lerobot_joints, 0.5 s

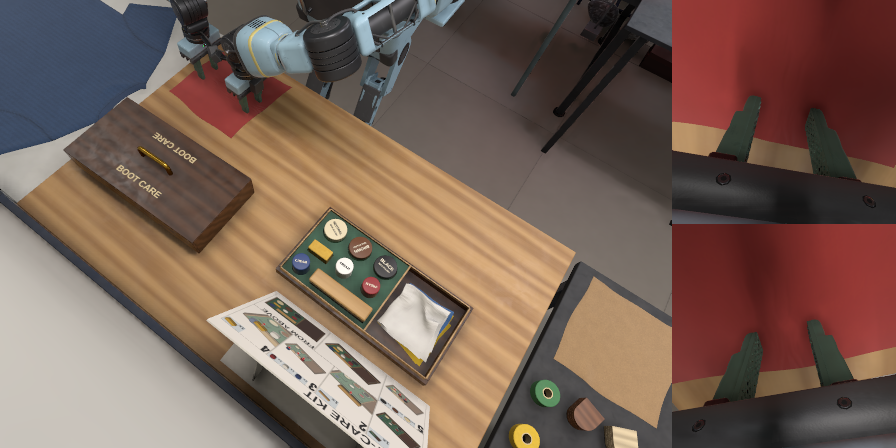R joints 96 62 -109 128 -114 70 -15, 334 -270 13, 0 0 -100, 100 -7 0, 41. L joints 109 -8 -119 91 90 -61 5, 353 -89 13, 0 0 -100, -100 8 0, 41. Torso joints 465. Base. Camera 918 523 969, -37 -19 -91, -57 82 6
{"right_j1.pos": 96.5, "right_j2.pos": 62.0, "right_j3.pos": -109.3, "right_j4.pos": 128.0, "right_j5.pos": -114.4, "right_j6.pos": 70.2, "right_j7.pos": -14.7, "right_grip.pos": 38, "left_j1.pos": 109.1, "left_j2.pos": -8.1, "left_j3.pos": -119.0, "left_j4.pos": 91.3, "left_j5.pos": 89.6, "left_j6.pos": -61.3, "left_j7.pos": 5.0, "left_grip.pos": 38, "t1.pos": 465.2, "forward.pos": 0.0, "left.pos": 0.0, "turn_left.pos": 0.0}

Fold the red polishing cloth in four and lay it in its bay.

{"right_j1.pos": 96.3, "right_j2.pos": 62.0, "right_j3.pos": -109.4, "right_j4.pos": 127.9, "right_j5.pos": -114.6, "right_j6.pos": 70.1, "right_j7.pos": -14.6, "right_grip.pos": 32, "left_j1.pos": 109.0, "left_j2.pos": -8.1, "left_j3.pos": -119.1, "left_j4.pos": 91.4, "left_j5.pos": 89.4, "left_j6.pos": -61.1, "left_j7.pos": 5.3, "left_grip.pos": 32, "t1.pos": 464.8, "forward.pos": 0.0, "left.pos": 0.2, "turn_left.pos": 0.0}
